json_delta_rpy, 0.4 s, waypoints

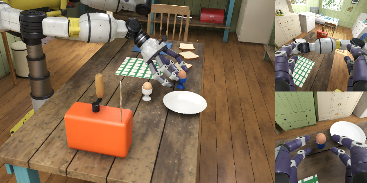R 1048 211 817, 78 18 -59, 23 -97 0, 88, tips 29 -57 235, 29 57 235, -29 56 234, -29 -56 235. L 575 165 1174, 67 -62 -40, -64 -76 11, 202, tips 29 117 235, 29 -117 234, -29 -117 234, -29 117 234. Camera 1715 -846 1427, -57 65 -50, 74 67 2

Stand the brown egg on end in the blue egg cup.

{"right": {"position": {"x": -12.1, "y": -2.5, "z": 12.7}, "grip": 0.44, "thumb": {"thumb_x": 0.0, "thumb_y": -0.2, "thumb_z": 0.0}, "index": {"index_x": 0.0, "index_y": 0.8, "index_z": -0.1}, "middle": {"middle_x": 0.0, "middle_y": 0.6, "middle_z": 0.1}, "ring": {"ring_x": 0.0, "ring_y": -0.6, "ring_z": 0.1}}}
